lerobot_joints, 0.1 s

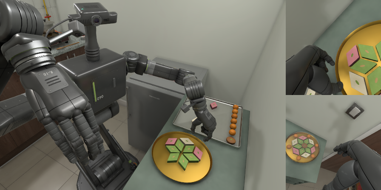R joints 121 55 -59 94 -94 113 -144, 424 -321 398, 0 0 -100, 100 0 0, 96, tips 15 -12 123, 21 106 124, 4 106 125, -13 107 122, -28 104 102. L joints 74 38 -61 104 54 -94 56, 520 162 64, -15 0 -99, -99 -3 15, 28, tips 15 -17 124, 15 -77 126, 6 -43 74, -10 -40 66, -21 -39 59. Torso joints 277. Base. Camera 669 -420 655, -53 63 -57, 76 66 2
{"right_j1.pos": 120.7, "right_j2.pos": 55.3, "right_j3.pos": -59.4, "right_j4.pos": 93.7, "right_j5.pos": -94.4, "right_j6.pos": 113.1, "right_j7.pos": -144.0, "right_grip.pos": 100, "right_thumb_x.pos": 14.9, "right_thumb_y.pos": -12.0, "right_thumb_z.pos": 123.1, "right_index_x.pos": 21.1, "right_index_y.pos": 105.6, "right_index_z.pos": 124.2, "right_middle_x.pos": 3.9, "right_middle_y.pos": 106.3, "right_middle_z.pos": 125.3, "right_ring_x.pos": -12.6, "right_ring_y.pos": 106.7, "right_ring_z.pos": 121.6, "right_little_x.pos": -28.2, "right_little_y.pos": 104.3, "right_little_z.pos": 102.2, "left_j1.pos": 73.6, "left_j2.pos": 38.3, "left_j3.pos": -60.8, "left_j4.pos": 103.6, "left_j5.pos": 53.8, "left_j6.pos": -94.4, "left_j7.pos": 55.7, "left_grip.pos": 30, "left_thumb_x.pos": 15.1, "left_thumb_y.pos": -16.8, "left_thumb_z.pos": 124.5, "left_index_x.pos": 15.0, "left_index_y.pos": -76.8, "left_index_z.pos": 125.9, "left_middle_x.pos": 6.5, "left_middle_y.pos": -43.4, "left_middle_z.pos": 74.5, "left_ring_x.pos": -10.1, "left_ring_y.pos": -40.0, "left_ring_z.pos": 66.1, "left_little_x.pos": -21.2, "left_little_y.pos": -38.7, "left_little_z.pos": 59.3, "t1.pos": 277.0, "forward.pos": 0.0, "left.pos": 0.0, "turn_left.pos": 0.0}

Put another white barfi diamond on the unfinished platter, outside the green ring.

{"right_j1.pos": 120.8, "right_j2.pos": 55.3, "right_j3.pos": -59.4, "right_j4.pos": 93.5, "right_j5.pos": -94.4, "right_j6.pos": 113.1, "right_j7.pos": -144.2, "right_grip.pos": 100, "right_thumb_x.pos": 14.9, "right_thumb_y.pos": -12.0, "right_thumb_z.pos": 123.1, "right_index_x.pos": 21.1, "right_index_y.pos": 105.6, "right_index_z.pos": 124.3, "right_middle_x.pos": 3.9, "right_middle_y.pos": 106.3, "right_middle_z.pos": 125.3, "right_ring_x.pos": -12.6, "right_ring_y.pos": 106.7, "right_ring_z.pos": 121.6, "right_little_x.pos": -28.2, "right_little_y.pos": 104.3, "right_little_z.pos": 102.2, "left_j1.pos": 70.6, "left_j2.pos": 50.5, "left_j3.pos": -59.0, "left_j4.pos": 113.0, "left_j5.pos": 56.9, "left_j6.pos": -87.6, "left_j7.pos": 49.6, "left_grip.pos": 30, "left_thumb_x.pos": 15.2, "left_thumb_y.pos": -16.1, "left_thumb_z.pos": 124.5, "left_index_x.pos": 15.0, "left_index_y.pos": -77.2, "left_index_z.pos": 125.8, "left_middle_x.pos": 6.2, "left_middle_y.pos": -43.4, "left_middle_z.pos": 74.0, "left_ring_x.pos": -10.1, "left_ring_y.pos": -40.0, "left_ring_z.pos": 65.9, "left_little_x.pos": -21.7, "left_little_y.pos": -39.4, "left_little_z.pos": 59.3, "t1.pos": 276.2, "forward.pos": 0.0, "left.pos": 0.0, "turn_left.pos": 0.0}
